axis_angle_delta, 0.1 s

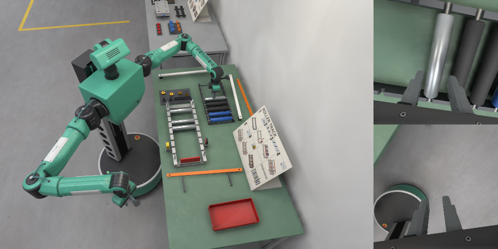R 489 -478 192, 0 0 -100, -2 -100 0, 22. L 494 494 69, 0 0 -100, 62 -79 0, 39. Base. Camera 908 -717 1350, -28 54 -80, 87 49 3

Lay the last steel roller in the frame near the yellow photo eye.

right position: 0.0 0.0 0.0; rotation: 0.97 0.24 0.08 0.1
left position: 1.4 1.1 -2.5; rotation: 0.30 -0.04 -0.95 0.1
base: 0.0 0.0 0.0
